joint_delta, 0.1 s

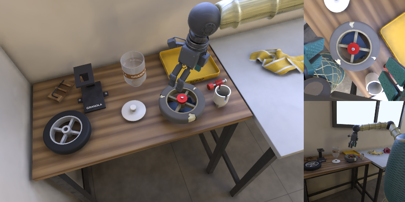R joints 133 55 54 117 112 71 45, 659 -238 988, 10 14 -99, 14 -98 -12, 112. Torso joints 520. Camera 349 189 1612, 43 -37 -82, -71 -70 -6

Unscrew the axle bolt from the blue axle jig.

R497474496494510513526500
